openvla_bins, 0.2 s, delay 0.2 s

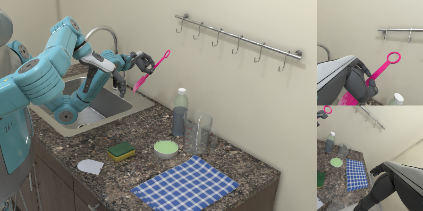R -174 -46 1299, -4 88 47, 100 7 -4, 96, tips 15 -12 123, 21 106 124, 4 106 125. L -17 -150 1682, 79 48 38, -5 67 -74, 4, tips 19 -33 107, 18 -59 108, 6 -45 63. Camera 950, 4 -88 -47

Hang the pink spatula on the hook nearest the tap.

128 128 128 128 128 128 255 128 128 128 128 128 128 128 128 128 132 112 127 118 112 93 0 128 128 128 128 128 128 128 128 128
